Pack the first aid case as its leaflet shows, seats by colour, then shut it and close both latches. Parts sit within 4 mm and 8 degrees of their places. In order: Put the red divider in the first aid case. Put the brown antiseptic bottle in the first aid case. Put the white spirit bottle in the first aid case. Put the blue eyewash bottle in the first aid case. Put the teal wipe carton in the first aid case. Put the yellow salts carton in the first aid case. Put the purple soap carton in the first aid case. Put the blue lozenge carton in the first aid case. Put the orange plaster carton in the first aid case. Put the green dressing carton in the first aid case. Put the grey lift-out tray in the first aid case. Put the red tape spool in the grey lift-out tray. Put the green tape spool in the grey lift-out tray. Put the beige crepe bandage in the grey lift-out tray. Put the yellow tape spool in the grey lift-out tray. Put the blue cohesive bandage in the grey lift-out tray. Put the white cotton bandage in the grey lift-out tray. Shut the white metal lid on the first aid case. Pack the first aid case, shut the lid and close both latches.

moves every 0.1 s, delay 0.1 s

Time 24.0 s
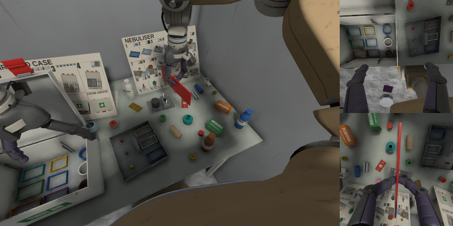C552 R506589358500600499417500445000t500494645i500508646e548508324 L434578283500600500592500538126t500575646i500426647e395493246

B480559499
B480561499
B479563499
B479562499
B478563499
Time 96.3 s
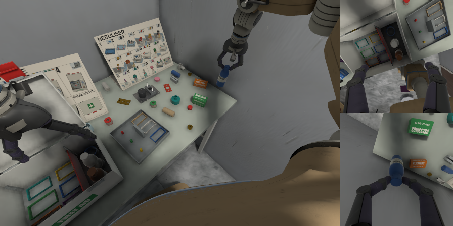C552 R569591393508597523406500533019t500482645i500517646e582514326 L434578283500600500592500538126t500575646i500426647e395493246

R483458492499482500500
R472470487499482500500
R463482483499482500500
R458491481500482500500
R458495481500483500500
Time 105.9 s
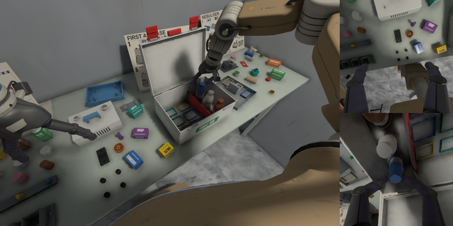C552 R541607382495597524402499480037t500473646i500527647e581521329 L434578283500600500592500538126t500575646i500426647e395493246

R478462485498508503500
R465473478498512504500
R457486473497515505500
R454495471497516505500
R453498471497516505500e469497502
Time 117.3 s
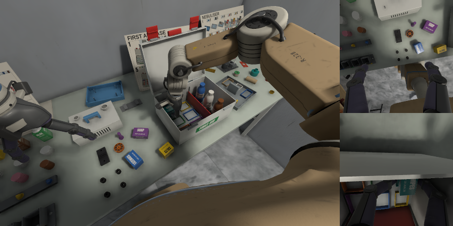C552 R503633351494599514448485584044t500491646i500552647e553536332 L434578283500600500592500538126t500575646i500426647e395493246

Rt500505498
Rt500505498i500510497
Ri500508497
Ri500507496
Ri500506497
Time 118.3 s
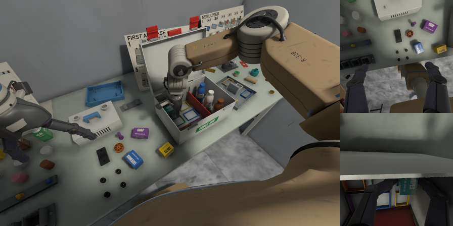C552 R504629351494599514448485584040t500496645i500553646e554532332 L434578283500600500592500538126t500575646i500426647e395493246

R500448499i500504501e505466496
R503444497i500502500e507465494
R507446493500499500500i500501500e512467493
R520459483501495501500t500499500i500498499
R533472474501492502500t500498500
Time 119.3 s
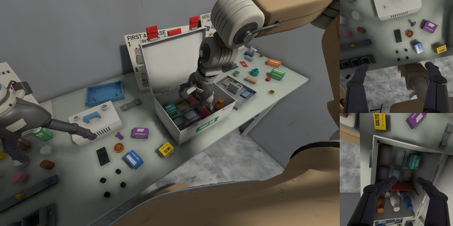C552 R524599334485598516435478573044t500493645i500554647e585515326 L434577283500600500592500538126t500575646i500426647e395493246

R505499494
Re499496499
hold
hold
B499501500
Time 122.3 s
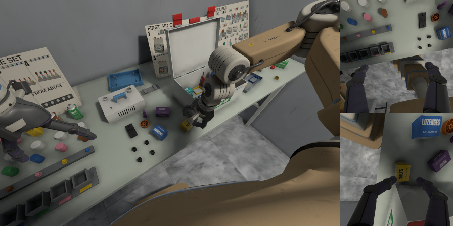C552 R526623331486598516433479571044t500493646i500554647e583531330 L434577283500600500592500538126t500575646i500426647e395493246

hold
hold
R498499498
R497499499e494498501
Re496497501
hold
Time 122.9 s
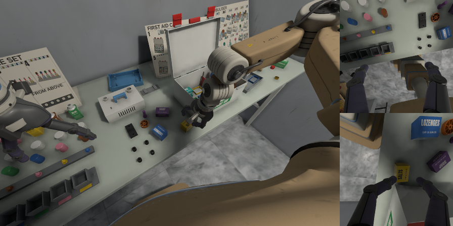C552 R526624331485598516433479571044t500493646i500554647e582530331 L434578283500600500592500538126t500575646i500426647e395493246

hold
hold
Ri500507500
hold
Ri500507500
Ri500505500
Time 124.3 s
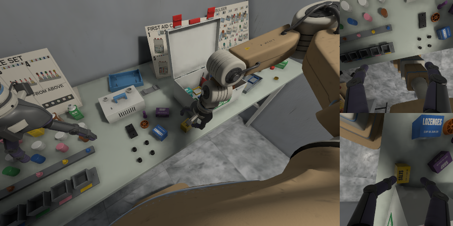C552 R526628331485598515433479571054t500493646i500564647e581534331 L434578283500600500592500538126t500575646i500426647e395493247

R501521499
R501519498500500500500
R500514499
R500507499
R500501499
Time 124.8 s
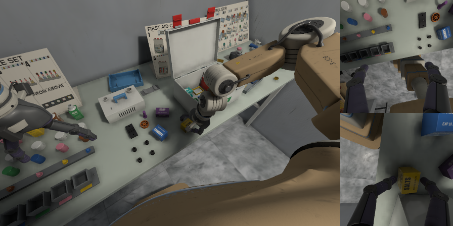C552 R526637331486598515433479571054t500493646i500564647e581540331 L434578283500600500592500538126t500575646i500426647e395493247

hold
hold
Rt500512493i500492500
hold
Ri500492500
Rt500504497i500494500
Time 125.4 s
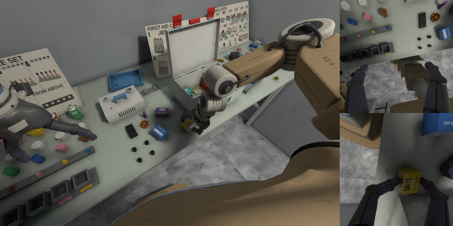C552 R526637331486598515433479571036t500504639i500557647e581540331 L434578283500600500592500538126t500575646i500426647e395493247

Ri500494500
Ri500492500
Rt500502499i500490500
Ri500488500
Rt500504499i500488500
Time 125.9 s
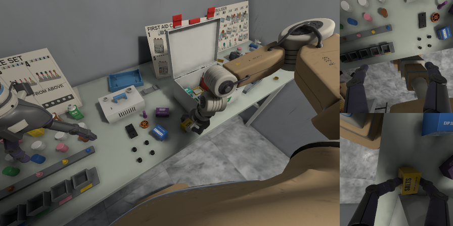C552 R526637331486598515433479571033t500504639i500554646e581540331 L434578283500600500592500538126t500575646i500426647e395493247

Ri500487501
Rt500506498i500487501
hold
R500497499
R499484498
R498469498e499478500
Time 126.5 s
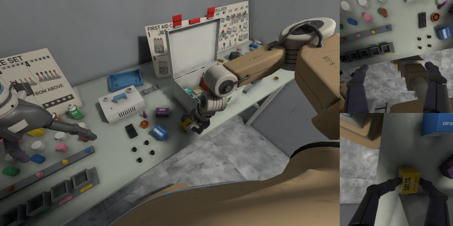C552 R526635331486598515433479571032t500504641i500553647e581539331 L434578283500600500592500538126t500575646i500426647e395493247

R498456498e501468498
R500448498500501500500e505465495
R500444498500503499500e504462493
R500444501499504499500e505464491
R503448509499503499500e509468488
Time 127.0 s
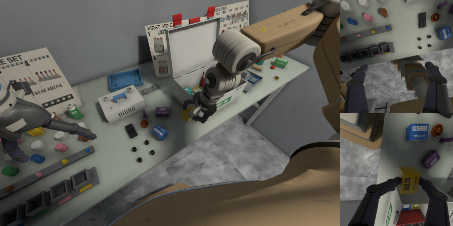C552 R526608331486598516435479573032t500504641i500553647e584520328 L434577283500600500592500538126t500575646i500426647e395493246

R507452520499503499500e513469486
R512468533499504499500e512481489
R515483544500504499500e510493494
R517494550500503500500e506501498
R518497551500503500500e501504501
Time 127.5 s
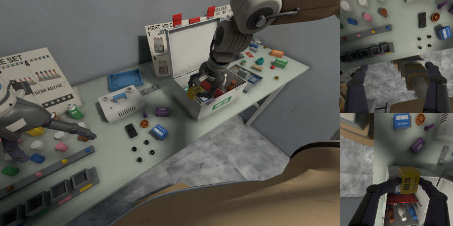C552 R532594350487598515439480577032t500504641i500553647e590512323 L433577283500600500592500538126t500575646i500426647e395493246

R518498550501503499500
R518499551501504499500
R518498551501504499500
R518500551501503499500
R517506549502503499500
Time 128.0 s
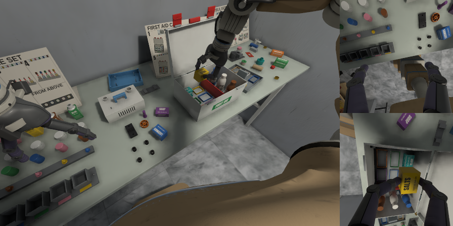C552 R542594377489598514444482581032t500504641i500553647e584514326 L434577283500600500592500538126t500575646i500426647e395492246

R515515544502503500500
R511530531
R506544518501501499500
R502550507
R500551501
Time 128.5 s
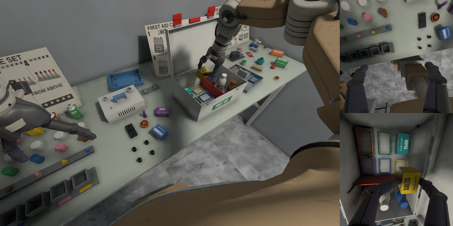C552 R547611392490598515447482583032t500504641i500553647e573527331 L434577283500600500592500538126t500575646i500426647e395492246

R499545499
R498538500
R497529501
R496520502
R497510501
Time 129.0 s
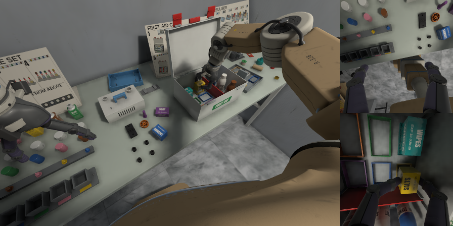C552 R546630394490598515447482583032t500504641i500553647e568540333 L434577283500600500592500538126t500575646i500426647e395492246

hold
R500499497501500500500
hold
hold
hold
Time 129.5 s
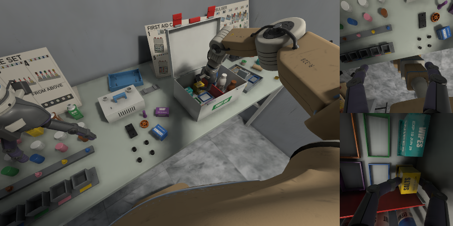C552 R546632394490598516447481582032t500504641i500553647e568541333 L434577283500600500592500538126t500575646i500426647e395492246

hold
hold
R500498497
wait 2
R501498498499500499500
R501498498499500498500
R500499497499500498500
R500501497
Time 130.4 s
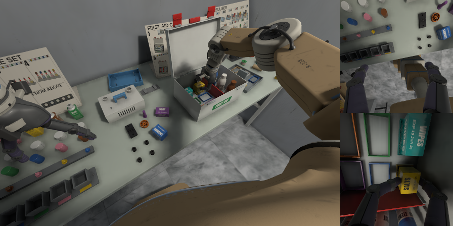C552 R546632394492599515446483583032t500504641i500553647e566541333 L434577283500600500592500538126t500575646i500426647e395492246

R500503497
R500503498
R500503498
R500503497
R500501497
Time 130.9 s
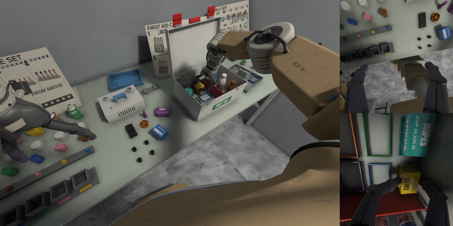C552 R546634394492599514446484583032t500504641i500553647e565544332 L434577283500600500592500538126t500575646i500426647e395492246

hold
hold
Rt500490505i500503500
Rt500488506i500504500
Rt500488506i500506500
Rt500496502i500503500
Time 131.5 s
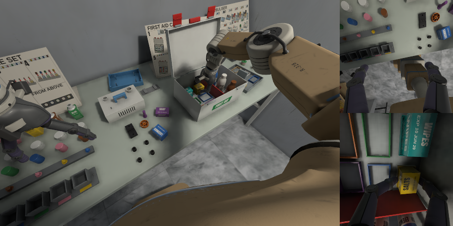C552 R546635394492599515446483583046t500493647i500555647e565544333 L434577283500600500592500538126t500575646i500426647e395492246

Rt500503499i500501500
Rt500505497i500499499
Ri500498499
Rt500502499i500498499
Rt500501500
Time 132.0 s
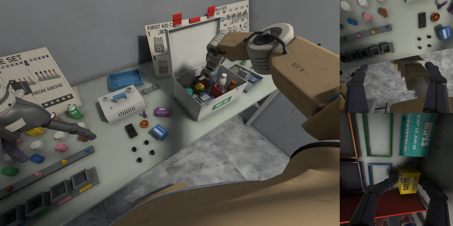C552 R546634394492599515446483583040t500497644i500554646e565544333 L434577283500600500592500538126t500575646i500426647e395492246

hold
Ri500501501
Ri500502501
R500496497i500503501 L498500499500499500500t500495500i500506500
R500484497 L489504500499493500500t500488500i500512500
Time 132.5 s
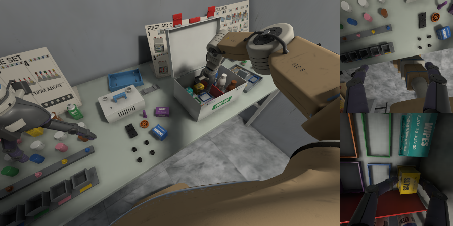C552 R546634394492599515446483583041t500497645i500555647e565544333 L433577283500600500592500539126t500573646i500427647e395493246

R500470497i500501500 L479507502498487501500t500488500i500512500
R500457497 L474510503497484501500t500490500i500511500e495505501
R500450497i500499499 L474510504497484501500t500493500i500511500e498502501
R499446496 L474510504497484502500t500495500i500511500e498504503
R499447493i500499498 L474510504497484502500t500495500i500511500e498508505
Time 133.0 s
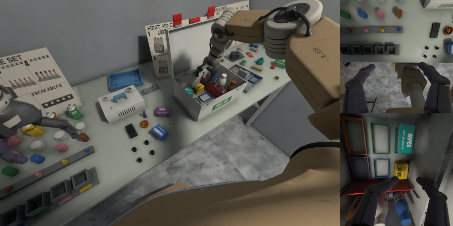C552 R546613394492598515446483582040t500497645i500554647e569529332 L421583286499600494578504562094t500557646i500446647e392495246

R497454483499495498500t500498500i500501499 L474510505497483502500t500494500i500504500
R495464472498489497500t500497500i500501500 L474510505498483503500t500493500i500504500
R493478463497485496500t500497501i500502501 L474510504498484504500t500492500i500504500
R491490456496483496500 L475511504497484503500t500501500i500506500
R490498454496483496500 L475510505497484503500t500492500i500519498
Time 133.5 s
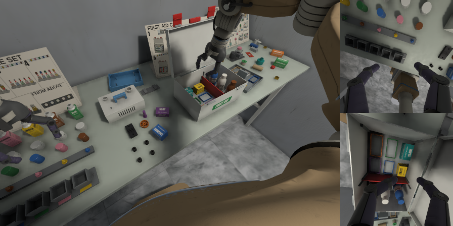C552 R543597380494599512430488571045t500494645i500556646e578517328 L407589289498599487556511582078t500549646i500454647e390500249

R489500453496483496500t500499500e508492496 L474511505497484504500t500498500i500501500
R490501453496483496500e505491496 L474511505498484504500t500497500
R490501454496483497500e503494497 L475510505498484504500
R490501454495483497500e501496498 L475510504498484504500
R490501455495483498500e498496499 L477509504498485504500
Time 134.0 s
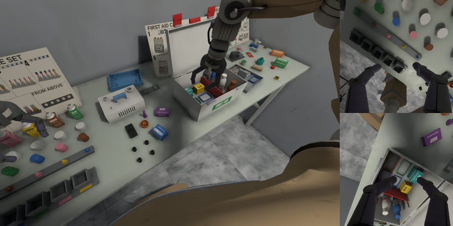C552 R538598356498600505412496546046t500493645i500556647e584513326 L393595292497598481528519594073t500546647i500456647e391506254

R491501460496485498500e495491498 L486505502499491503500
R493501467497488498500e493490498
R496500479497493499500
hold
hold
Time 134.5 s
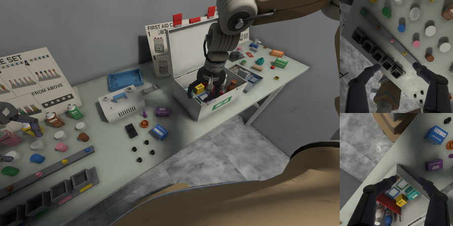C552 R535599343500600500405500530046t500493645i500556647e582510325 L390597293496598480520521596074t500546647i500456647e392508255

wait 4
L500499498
hold
hold
L501499498
B501497501
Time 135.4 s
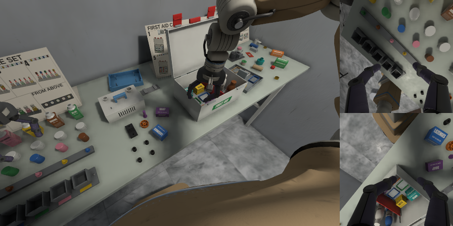C552 R535599343500600500405500530046t500493645i500556647e582510325 L390597292496598480520521596074t500546647i500456647e391508255

B502490502
B504482503
B506474504
B507467505
R502499500 B509460507
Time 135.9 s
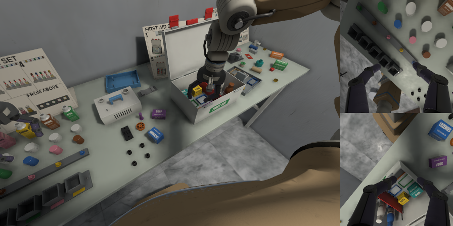C552 R535599343500600500405500530046t500493645i500556647e583510325 L390597293496598480520521596074t500546647i500456647e392508256

B511455508
B512448509
B513442509
B514439510
B516434511
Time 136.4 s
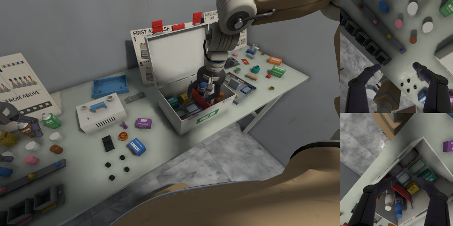C552 R535599343500600500405500530046t500493645i500556647e583510325 L390597293496598480520521596074t500546647i500456647e392508256

B517431512
B516430512
B516430512
B517430511
B517428512
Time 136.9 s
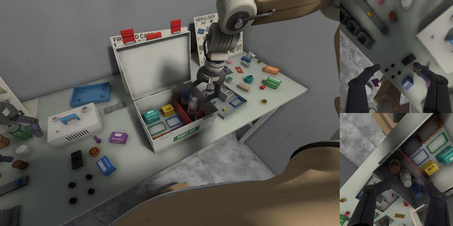C552 R535599343500600500405500530046t500493645i500556647e583510325 L390597292496598480520520596074t500546647i500456647e392508255

B516431512
B515434511
B515436510
B515438510
B513444509
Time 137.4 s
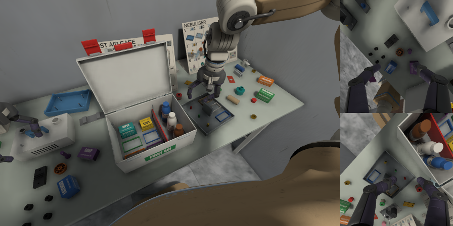C552 R535599343500600500405500530046t500493645i500556647e582510325 L390597292496598480520521596074t500546647i500456647e391508255

B511450509
R498498497 B510455508
B509462506
B508468505
B506476504
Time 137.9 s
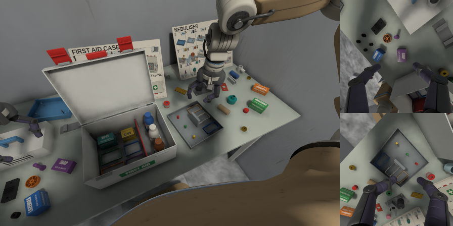C552 R535599343500600500405500530046t500493645i500556647e582510325 L389597292496598480520521596074t500546647i500456647e391508255

B504484503
B502491502
hold
hold
hold
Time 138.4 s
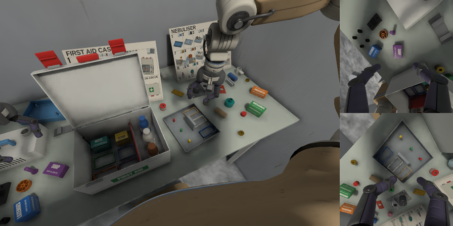C552 R535599343500600500405500530046t500493645i500556647e582510325 L390597292496598480520521596074t500546647i500456647e391508255

hold
L504508501
L505519501
L504530501500499500500i500499500
L502535500
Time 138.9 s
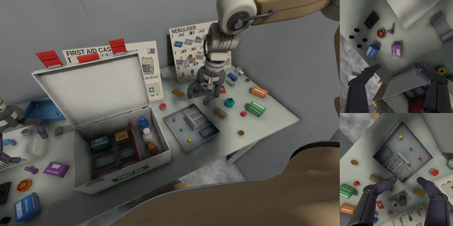C552 R535599343500600500405500530046t500493645i500556647e582510325 L391604293496598479519521596074t500546647i500456647e391513258

L501540499
L501541498501499500500
L501537498
L500531499e499528506
L500518499
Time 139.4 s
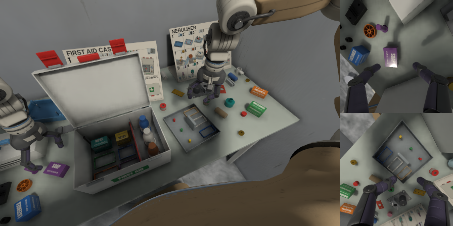C552 R535599343500600500405500530046t500493645i500556647e582510325 L391625293497598479518521596074t500546647i500455647e390526261

hold
hold
hold
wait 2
L501499499
hold
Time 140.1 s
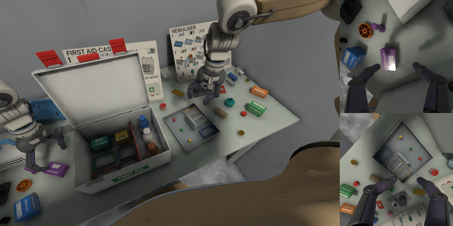C552 R535599343500600500405500530046t500493645i500556647e582510325 L392626293497598480518521596074t500546647i500455647e390528261

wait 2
Lt500479500i500482500
Lt500483501i500484500
Lt500484501i500484500
Lt500485500i500487499
Lt500484499i500490499
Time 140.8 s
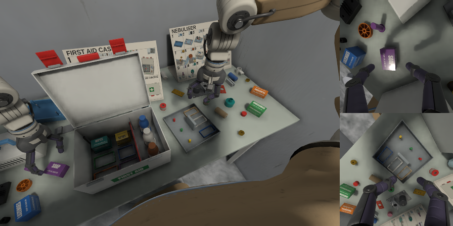C552 R535599343500600500405500530046t500493645i500556647e582510325 L392626293497598480518521596073t500528648i500438647e390528261

Lt500483498
Lt500488498i500497500
hold
hold
L501508499
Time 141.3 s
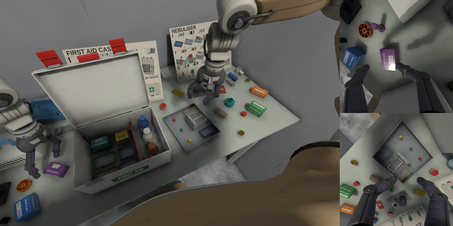C552 R535599343500600500405500530046t500493645i500556647e582510325 L392626293497598480518521596062t500507645i500429647e390528261

L501517499
L500521498
L500520498e502521504
L501518498e502520504
L500514498
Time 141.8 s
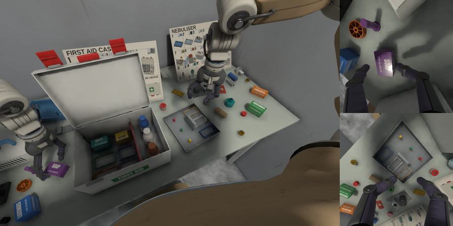C552 R535599343500600500405500530046t500493645i500556647e582510325 L392636294497598479518521596061t500507645i500429647e391537263

L500507498
hold
hold
Lt500494497i500503500
Lt500487493
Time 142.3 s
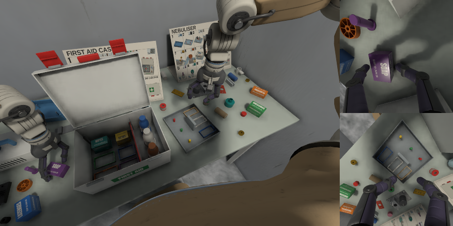C552 R535599343500600500405500530046t500493645i500556647e582510325 L392639293496598480518520596059t500505644i500430647e391538263

Lt500488493i500503500
Li500504500
Lt500497498i500504500
Li500504500
Li500504499
Li500505499
